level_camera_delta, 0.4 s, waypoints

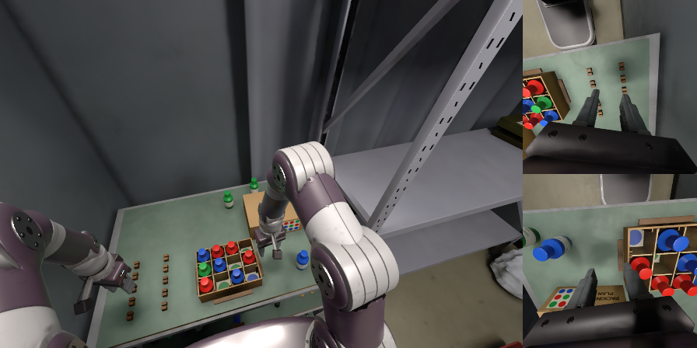R 27 733 388, -1 100 0, -92 -1 -38, 48. L -402 680 242, 0 100 1, -100 0 8, 38. Base. Camera 882, 0 69 73, 100 0 0

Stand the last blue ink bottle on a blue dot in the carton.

R635501504500547499500 L501500500500500500500
